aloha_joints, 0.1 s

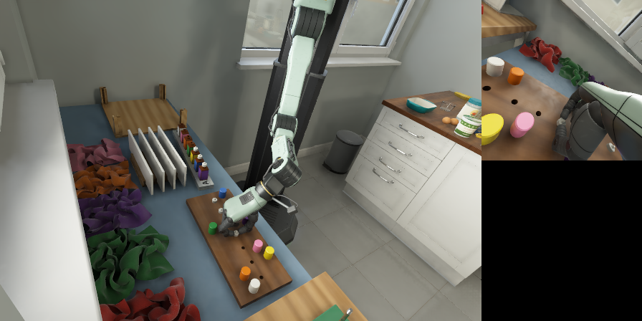R joints -14 24 78 -35 -82 61, 712 42 18, 4 -3 -100, 66 -75 5, 4, tips 22 38 128, 25 69 130, 8 52 82, -13 49 74. Torso joints 630. Base. Camera 1262 152 709, -79 -20 -58, -36 92 17
[-0.241, 0.422, 1.353, -0.609, -1.431, 1.070, 0.04, 0.022, 0.038, 0.128, 0.025, 0.069, 0.130, 0.008, 0.052, 0.082, -0.013, 0.049, 0.074, 0.630, 0.000, 0.000, 0.000]

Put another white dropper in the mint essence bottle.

[-0.240, 0.428, 1.401, -0.605, -1.473, 1.040, 0.00, 0.023, 0.041, 0.127, 0.025, 0.066, 0.128, 0.008, 0.052, 0.078, -0.013, 0.049, 0.071, 0.630, 0.000, 0.000, 0.000]
